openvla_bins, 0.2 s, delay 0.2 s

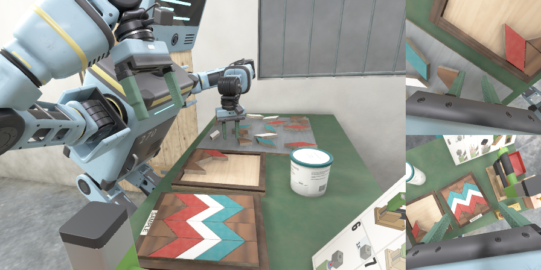R -79 -55 465, 33 93 14, -44 28 -85, 110. L 116 4 1000, 8 92 38, -99 11 -5, 38. Base. Camera 444, -7 -93 -36

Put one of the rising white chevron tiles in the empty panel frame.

128 128 128 128 128 128 255 148 118 150 129 153 138 88 128 128 128
